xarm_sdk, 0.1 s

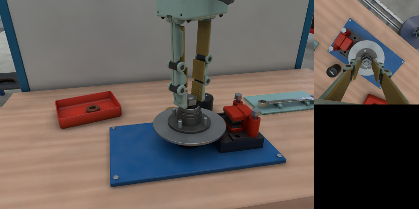R 652 -456 140, 0 0 -100, -49 87 0, 42. Camera 144 -305 372, 89 -14 -44, -16 -99 -3
arm.set_servo_cartesian([651.5, -455.9, 140.4, -180.0, -0.1, -150.3])
arm.set_gripper_position(205)

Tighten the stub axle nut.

arm.set_servo_cartesian([651.2, -456.3, 140.6, -180.0, -0.1, -142.5])
